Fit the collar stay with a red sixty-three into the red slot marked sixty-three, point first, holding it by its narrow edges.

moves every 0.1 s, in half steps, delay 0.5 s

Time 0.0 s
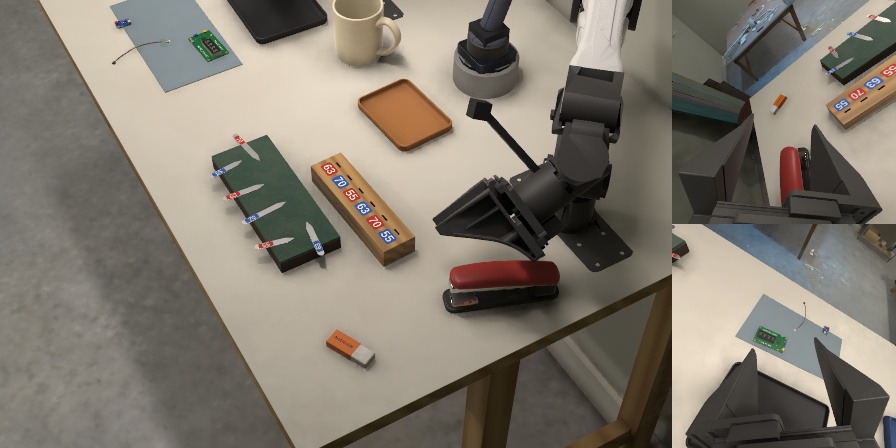C549 R450740590436564457423453544075 L525740456419549466505563578075

hold
L500490500
L500472500502500500460
L494448499497506494460
L482428502488518482472
L467428504478532471500
L453440504471544462500
L441458500465552457500
L430474499463556457500
L419488499461558459500
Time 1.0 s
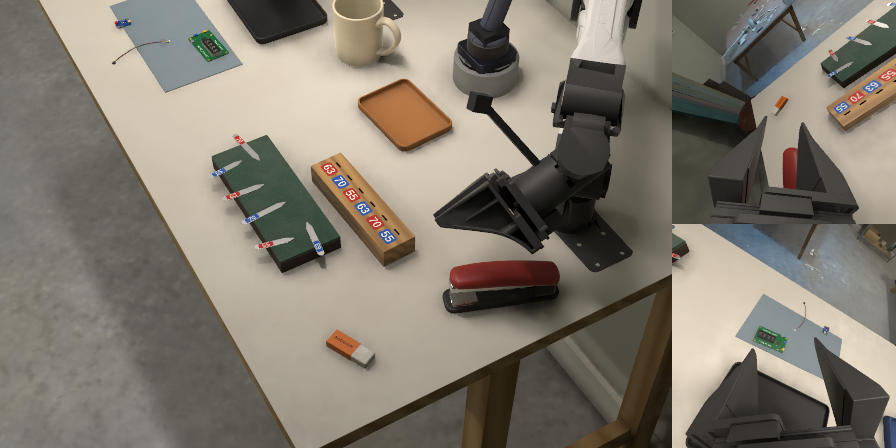C549 R450740590436564457423453544075 L524734457420550468509564577026

L413498505459560460500
L408512512459560460500
L403518519457562462500
L399528531456564464500
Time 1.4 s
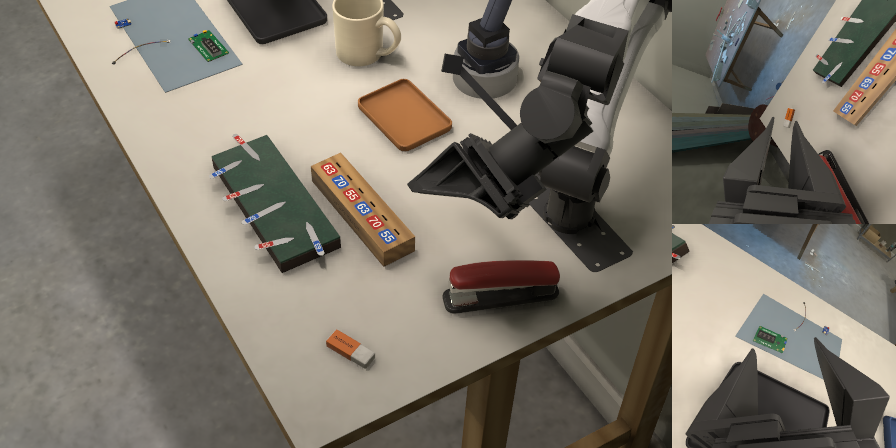C549 R450740590436564457423453544075 L514723457426564481547570553026

L398536541458564466500
L404546554458564468500
L407556564458566470500
L413562575460566470500
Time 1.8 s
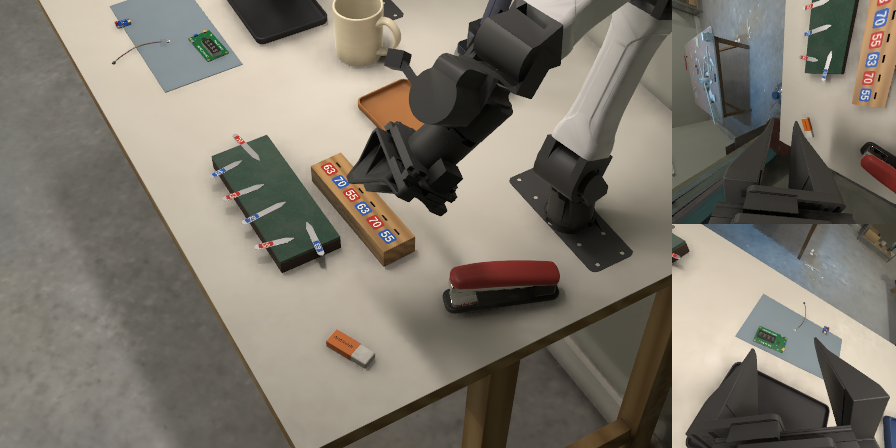C549 R450740590436564457423453544075 L496722459438578490577563508026

L423566581459564472500
L435568582461560475500
L447570580465554477500
L461576567472542482500
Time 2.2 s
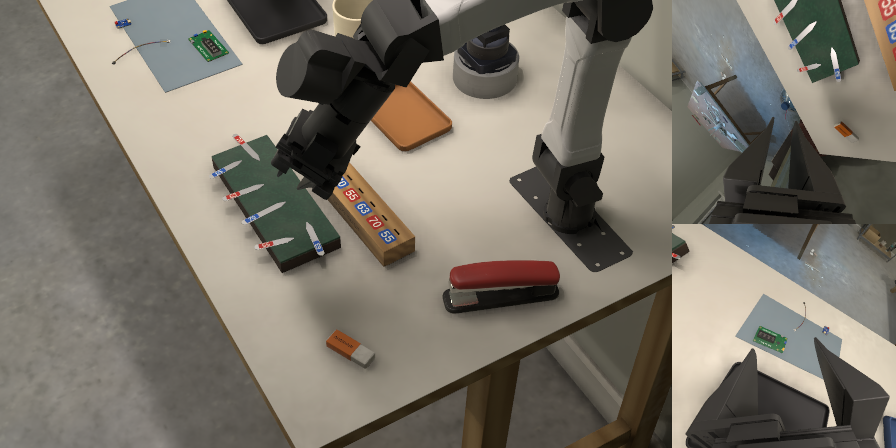C549 R450740590436564457423453544075 L476729468450586490580541457026

L477584549480530487500
L488576531487518492500
L494558513
L500540502496504497500
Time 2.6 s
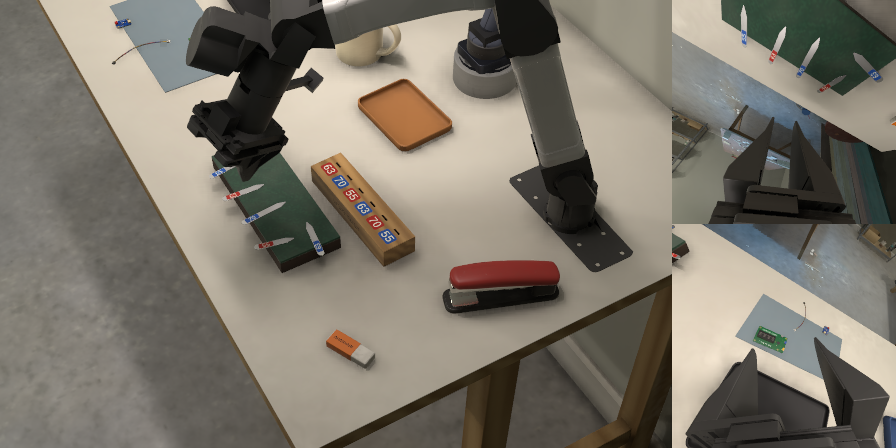C549 R450740590436564457423453544075 L461741483459590485558513420026

hold
L502522498
hold
hold
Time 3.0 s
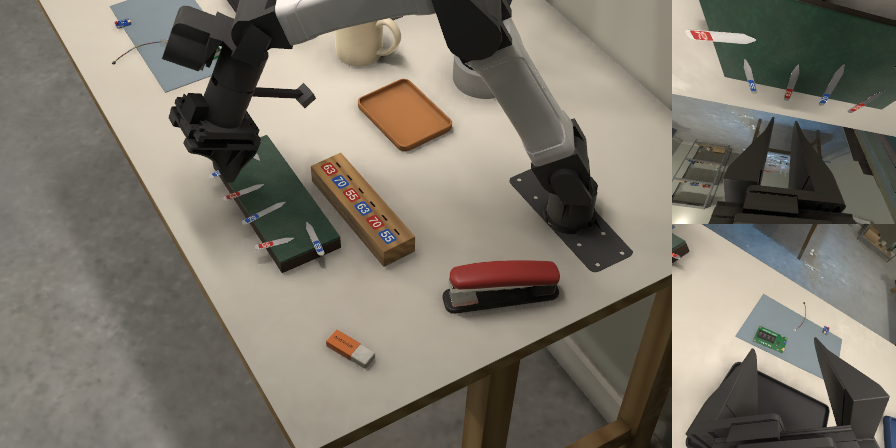C549 R450740590436564457423453544075 L457754492462591482543500410026

L501522496499502494500
L499526494501502492500
L501536494501502490500
L501542492501502492500
L499542492501502494500
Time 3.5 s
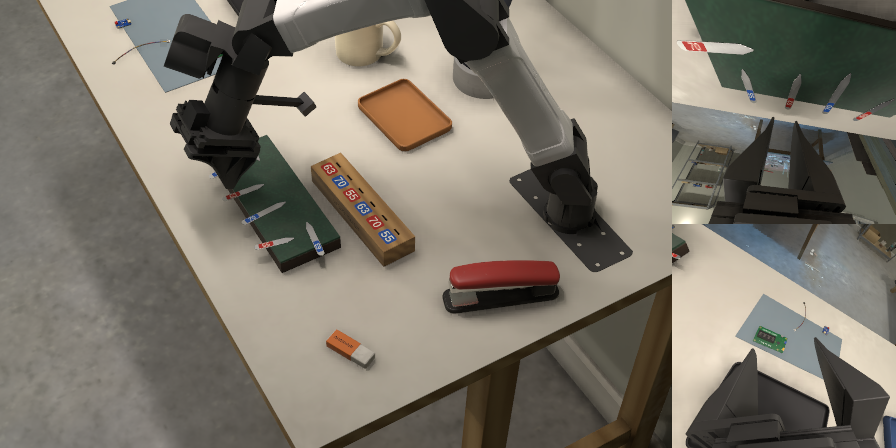C549 R450740590436564457423453544075 L457755492461590482543500410026

L499538494
L502534498
hold
hold
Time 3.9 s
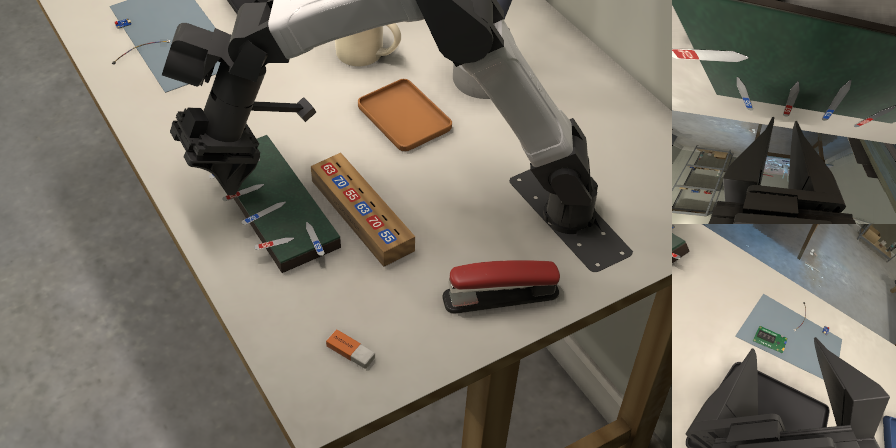C549 R450740590436564457423453544075 L457760492466592482542499409026

L504520501503502496482
hold
hold
hold
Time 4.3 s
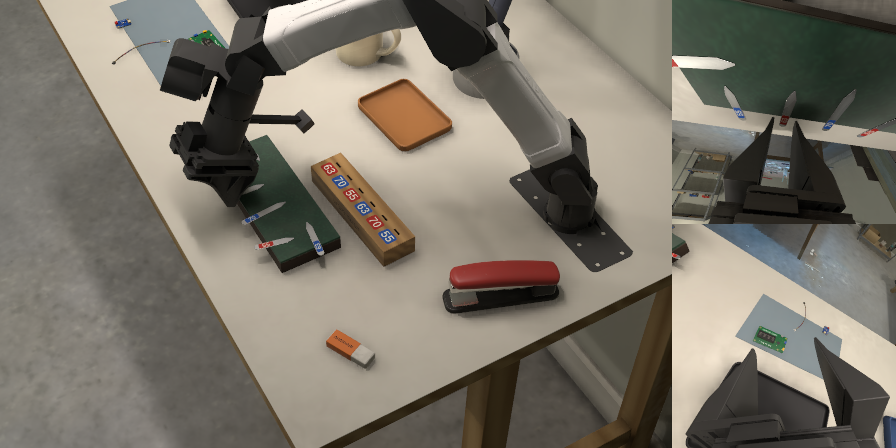C549 R450740590436564457423453544075 L457764491465592482542498409026

hold
L502518498501500496497
hold
hold
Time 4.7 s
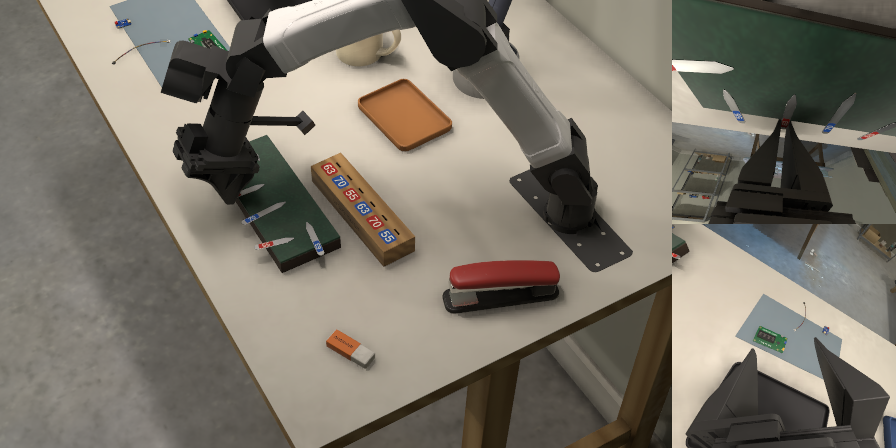C549 R450740590436564457423453544075 L457764491466592483542499409008

L500488500502502498500
L499458496502498500500
L512436483500486500500
L532424468500472502500
L563420450500456500500
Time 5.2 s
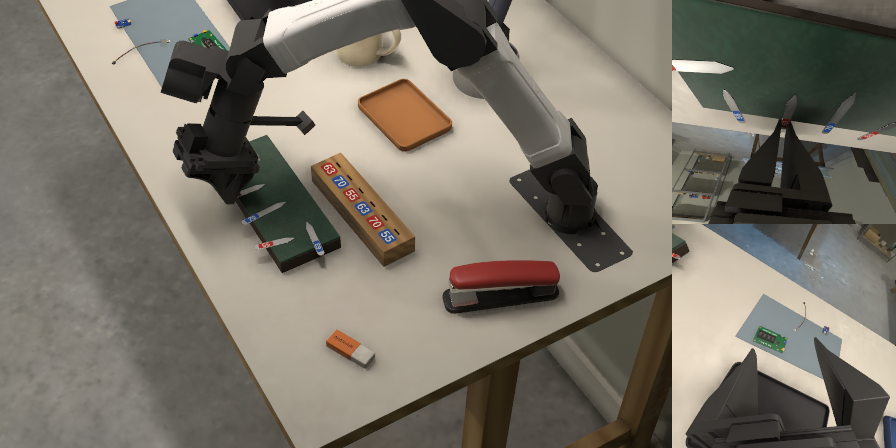C549 R450740590436564457423453544075 L457764491466592483542499409008

L589424437500442498500
L614442430501430494500
L624462432499426494500
L629488436497424494500
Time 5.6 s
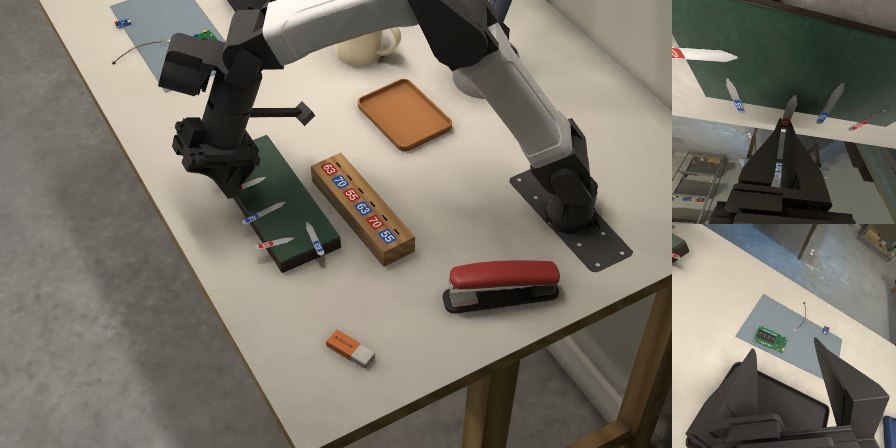C549 R450740590436564457423453544075 L460757488470593480550498413008

L631506443495426495500
L626524450492428499500
L615534457492434503500
L599536467492444503500
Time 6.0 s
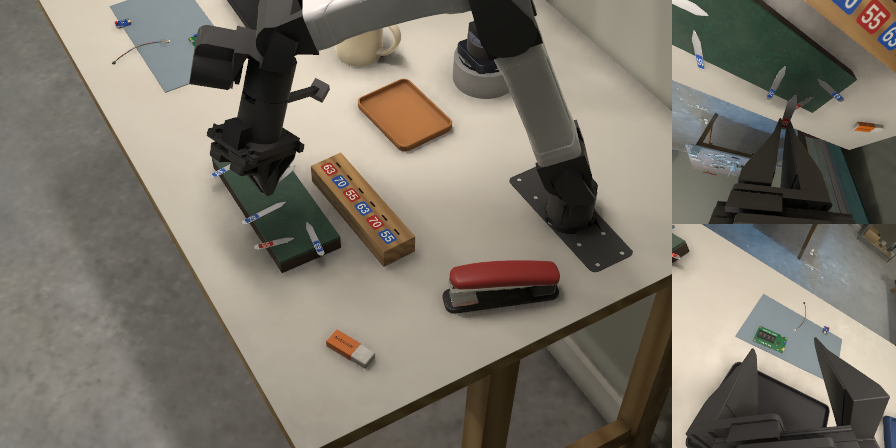C549 R450740590436564457423453544075 L478746476482594470582497442008

L582532475492454503500
L557524483494468503500
L538516489494480503500
L517506492496488503500
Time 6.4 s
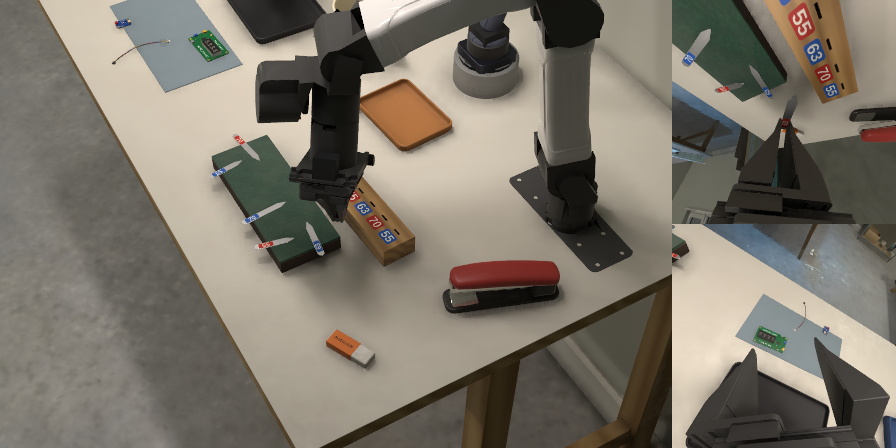C549 R450740590436564457423453544075 L502751466500593462599495487008

hold
L503498494
hold
L501502496
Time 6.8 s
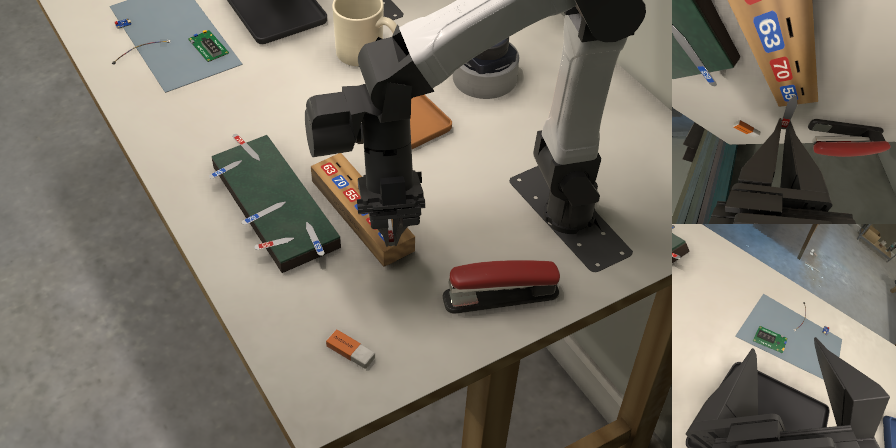C549 R450740590436564457423453544075 L514756463509591460599495510008

L503516496498500500500
L506530497500500498500
L506534499
L504532499500500498518
L502522498
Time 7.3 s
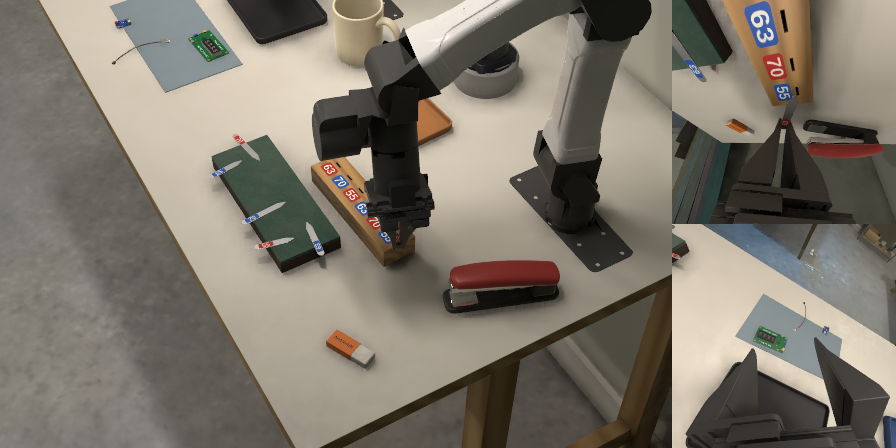C549 R450740590436564457423453544075 L515756463510591460599495512008

hold
L502508498500500498500
L502508498
hold
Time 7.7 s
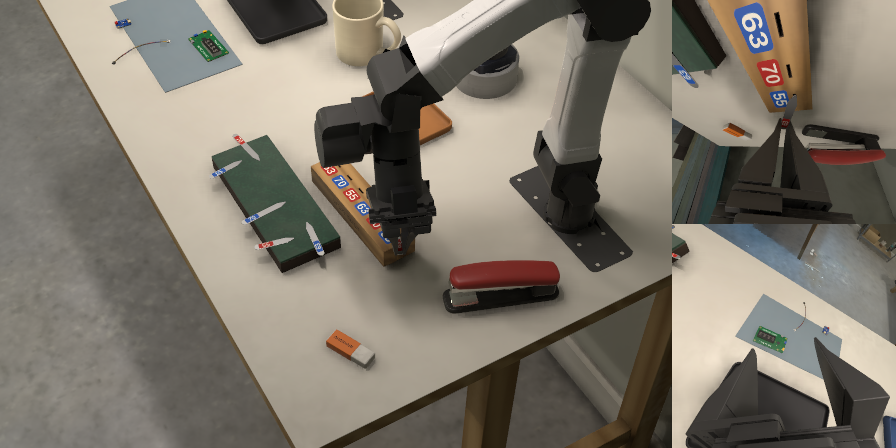C549 R450740590436564457423453544075 L516761463510591460599494512008

hold
L500490500510500501500
L498476502524500505500
L496474503542498506500
L492480503557498510500
L492486501569498511500
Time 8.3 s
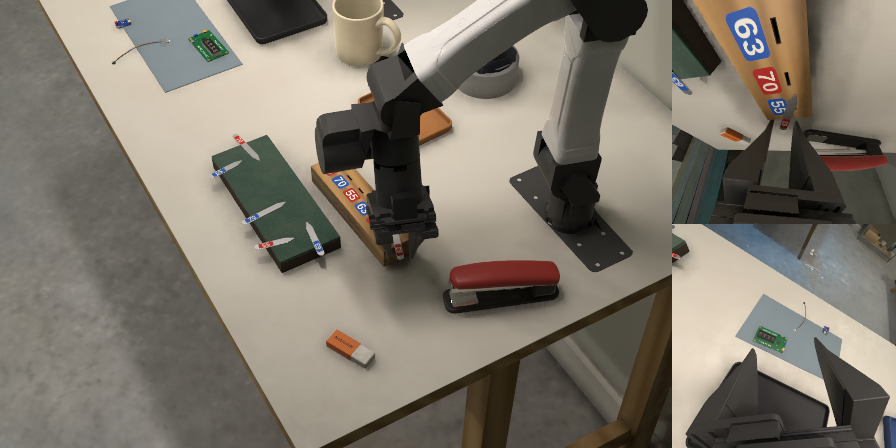C549 R450740590436564457423453544075 L516762463510591460599494512026

L494492499577498512500
L496492497581496511500
L495490495579496512500
L493488493573496514500
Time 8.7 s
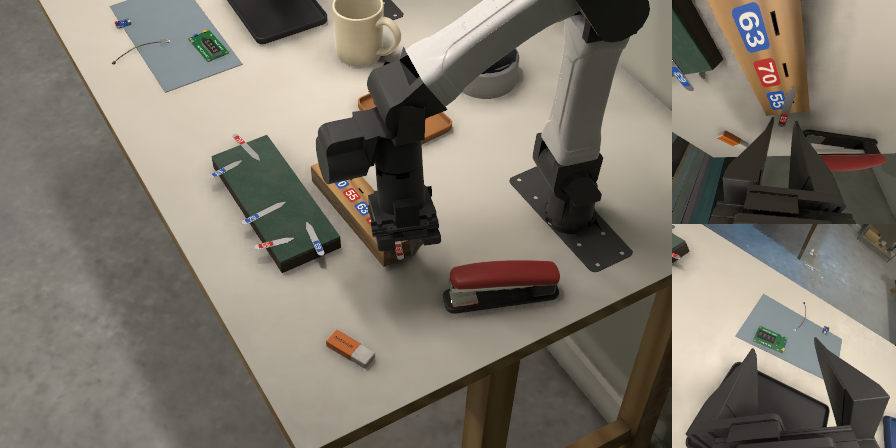C549 R450740590436564457423453544075 L516759463509597479599494512026

L495490491563496512500
L495492491549496509500
L497494494531498506500
L499496496518498502500
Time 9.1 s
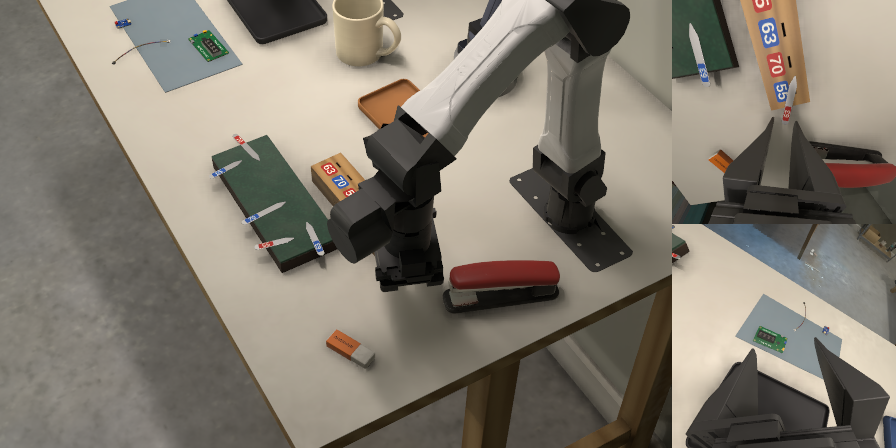C549 R450740590436564457423453544075 L515758463501595531599495512026

L498498498
L498498498504500501500
hold
L500500500
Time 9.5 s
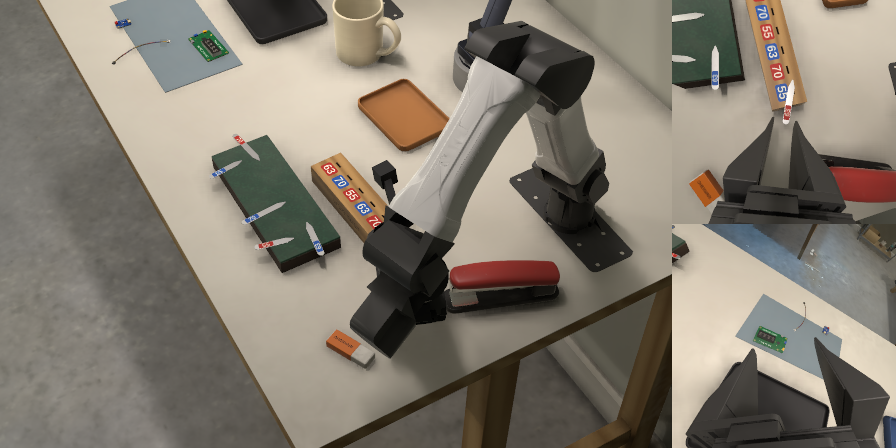C549 R450740590436564457423453544075 L514756462494577564599498513026

L501508510502500502500
L504516519499500504500
L505526521502500502500
L502524518502500500500
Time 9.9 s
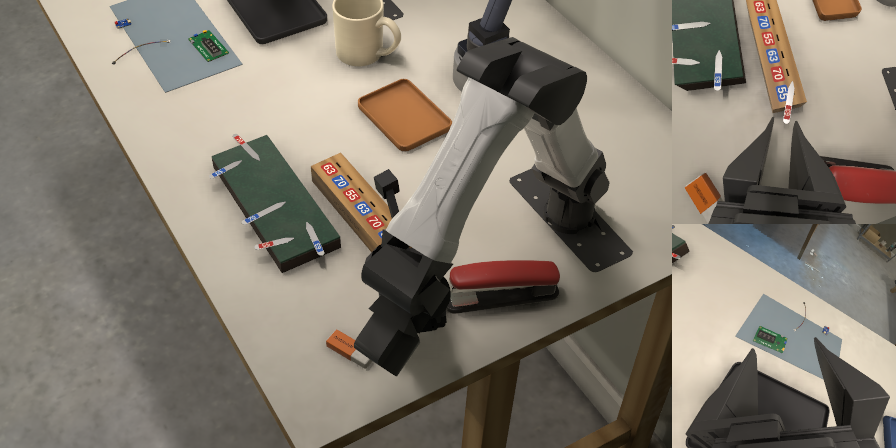C549 R450740590436564457423453544075 L514756461493574567599498513026

L496516512
hold
hold
hold
L496504503502498500481
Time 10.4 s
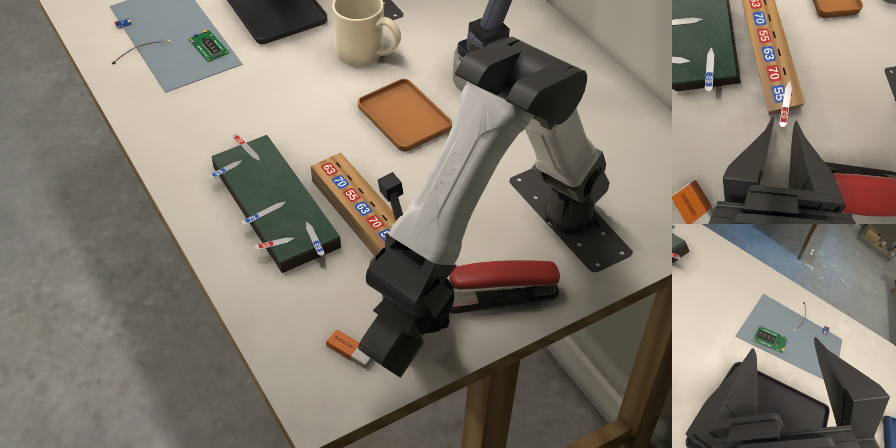C549 R450740590436564457423453544075 L515760464493574567599498513026

hold
hold
hold
hold
hold
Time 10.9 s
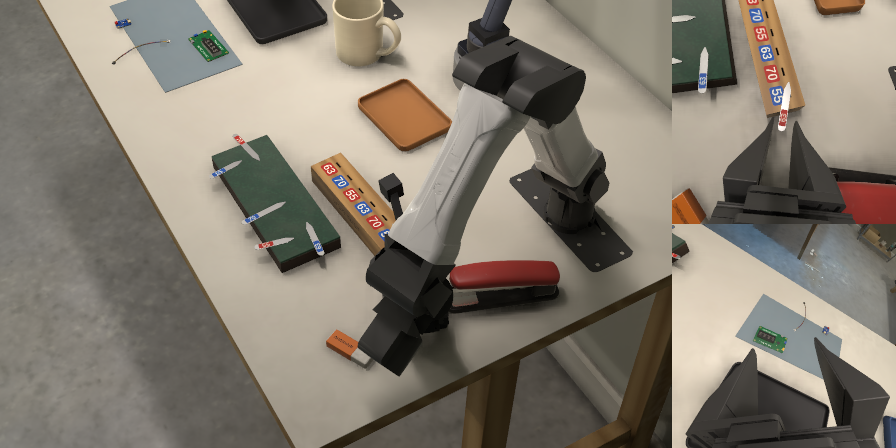C549 R450740590436564457423453544075 L515761465493574567599498512025

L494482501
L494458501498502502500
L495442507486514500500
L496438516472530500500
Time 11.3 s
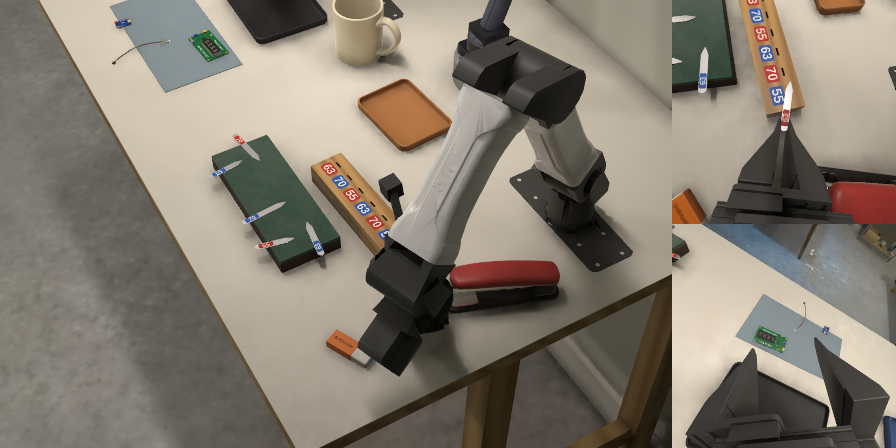C549 R450740590436564457423453544075 L515761465493574567599498512008

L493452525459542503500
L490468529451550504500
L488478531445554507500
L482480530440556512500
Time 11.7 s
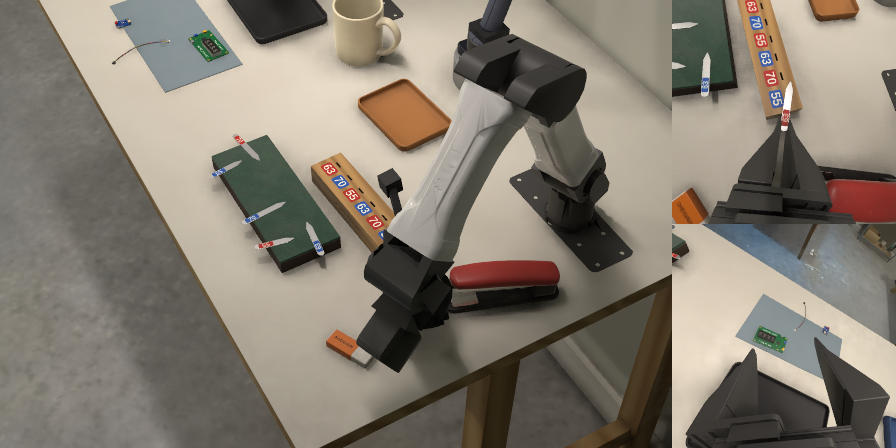C549 R450740590436564457423453544075 L515756465496575566600497509008

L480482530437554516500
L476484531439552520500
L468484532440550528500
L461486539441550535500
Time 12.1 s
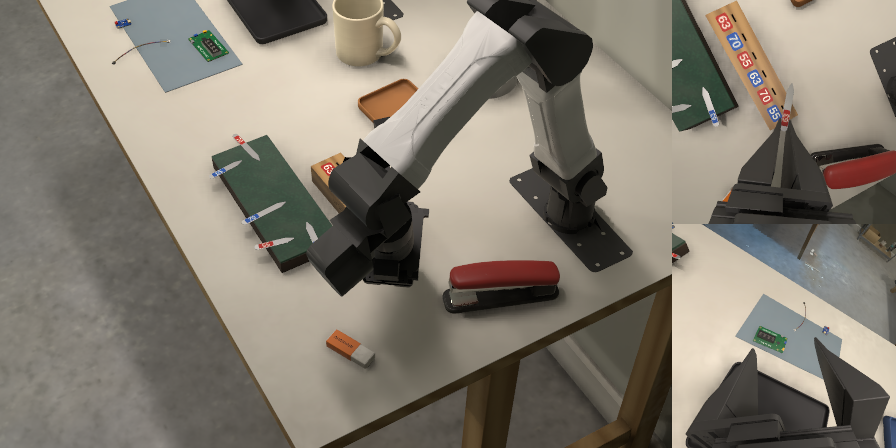C549 R450740590436564457423453544075 L514750471513591539597497476008

L455486547442546541500
L452486556445542547500
L450480570452540554500
L453476579458538559500
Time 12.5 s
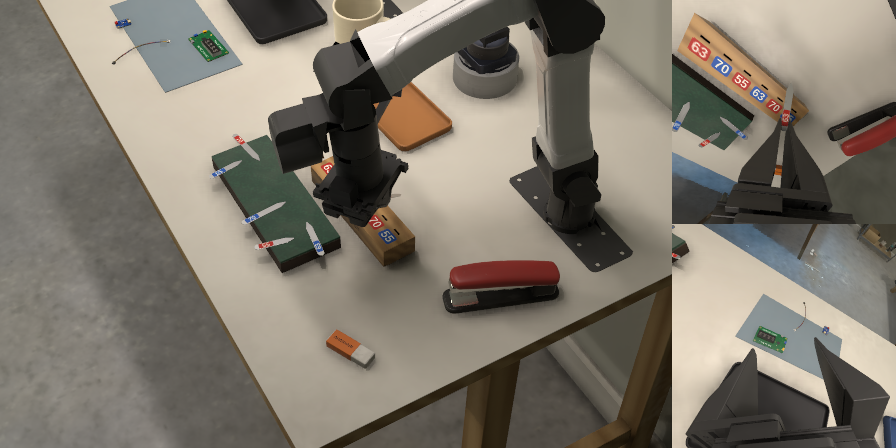C549 R450740590436564457423453544075 L509748478507600495582492443008

L465478578468530556500
L479484568478522547500
L490504543488512529500
L498522516494504511500
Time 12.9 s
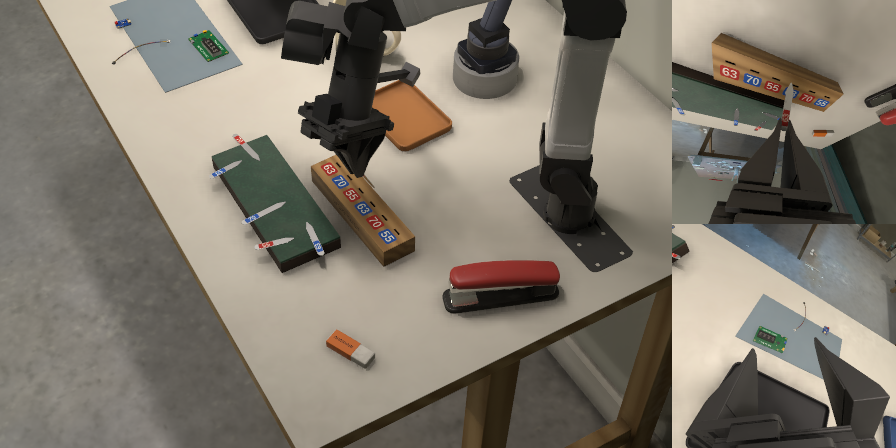C549 R450740590436564457423453544075 L499745489470588463563489423008

L500520502
hold
hold
hold
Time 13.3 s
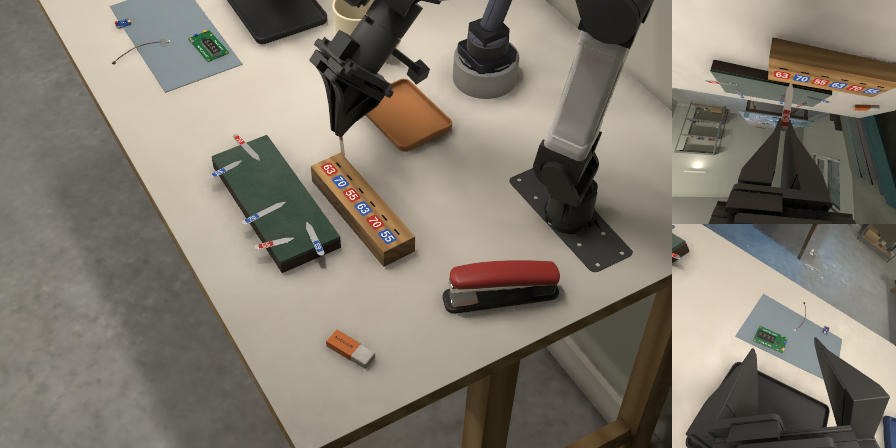C549 R450740590436564457423453544075 L494743503440568458551493414008

L498510498503498504500
L498514500509496505500
L498514502509496505500
L494510499
L494514499504500503500
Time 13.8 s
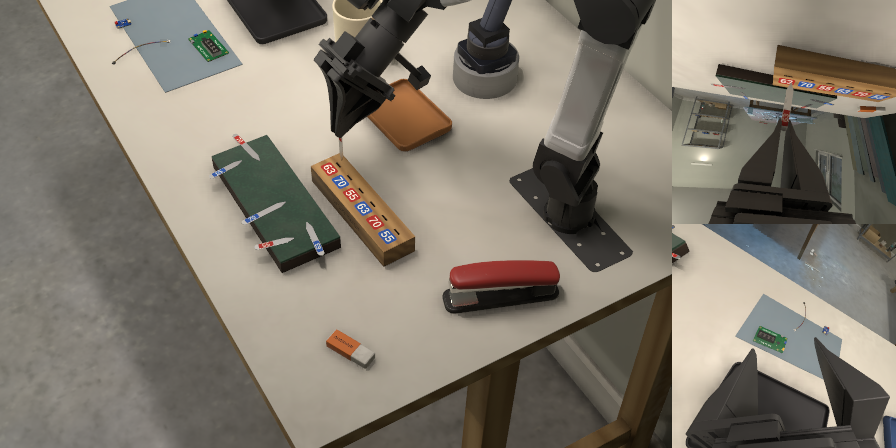C549 R450740590436564457423453544075 L494745503439568459551493414008

L497520496
L499522496502500498500
L503524496
L506524499501502494500
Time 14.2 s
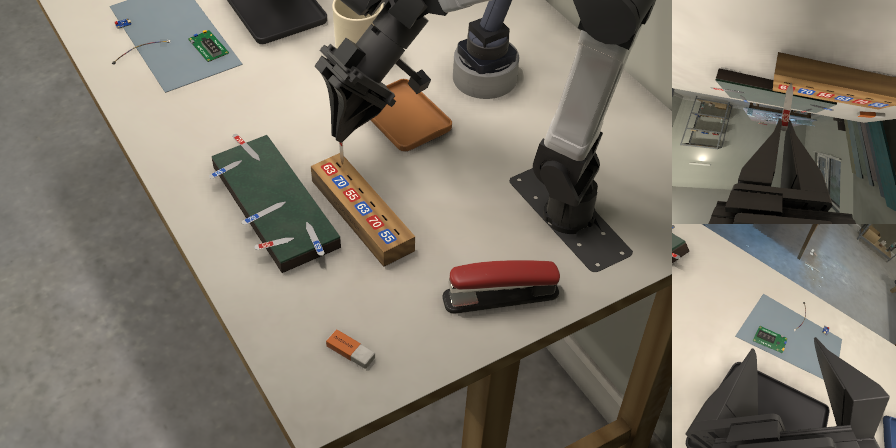C549 R450740590436564457423453544075 L494748503439568460552496415008

hold
hold
L507502505503500496500
L507486509504500501500
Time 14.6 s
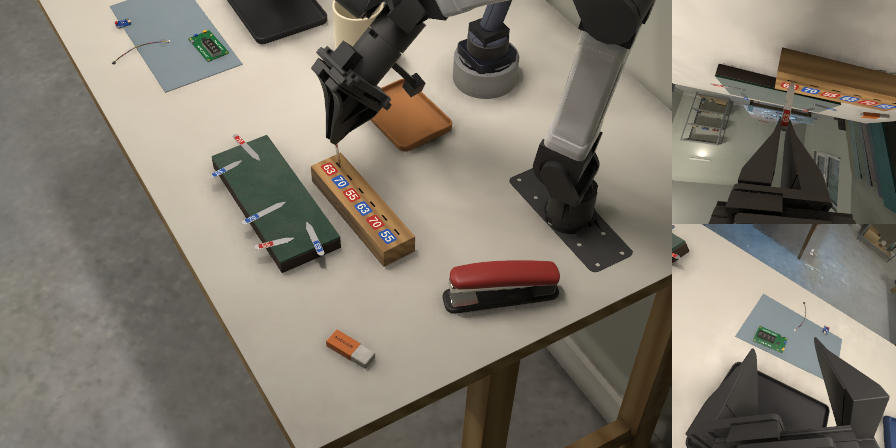C549 R450740590436564457423453544075 L492748502437567460552498415008

L507480509
L504476513506502501500
L500476512
hold
hold
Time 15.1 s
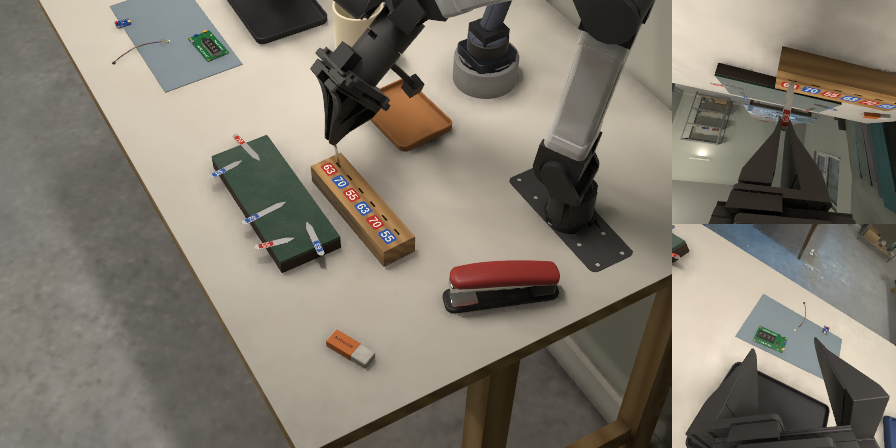C549 R450740590436564457423453544075 L493748502437567460552497415008

hold
L499496504501500508500
L500502502496498512500
L502506500496498512500
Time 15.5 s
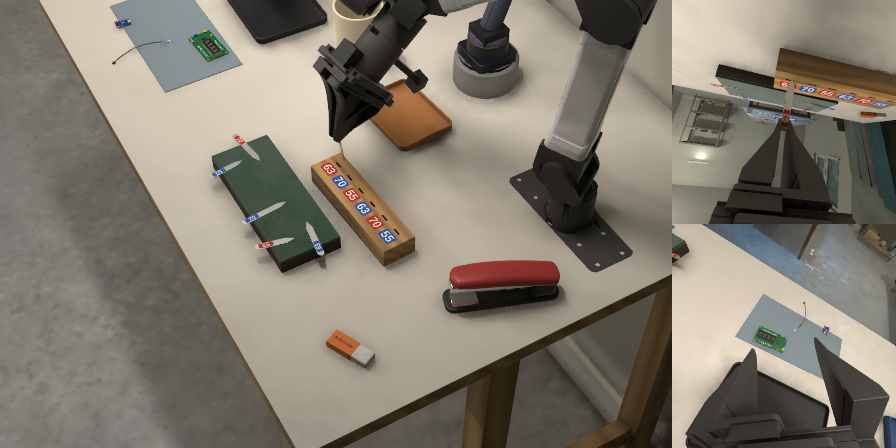C549 R450740590436564457423453544075 L494746503438568461552497414008

L502508498497498510500
L501514496497500504500
L499518496498500500500
L499522496
L497524496501500496500
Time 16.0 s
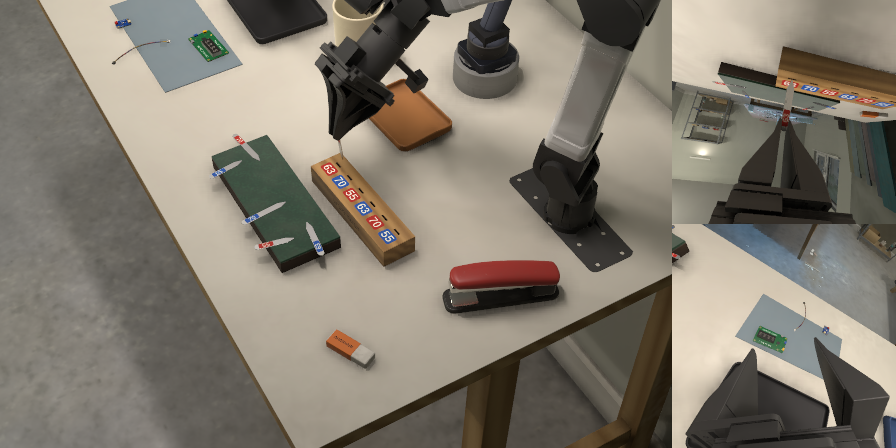C549 R450740590436564457423453544075 L494747503436565459552498414008

L499524496501500496500
hold
hold
hold
